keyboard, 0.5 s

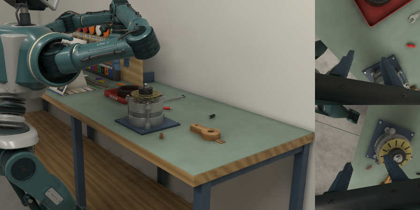R -133 306 1508, 1 100 -1, 37 0 93, 66. L -164 359 1790, 1 100 1, 99 -1 -16, 56. Base. Camera 1412, 0 29 96, 100 0 0

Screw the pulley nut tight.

esc
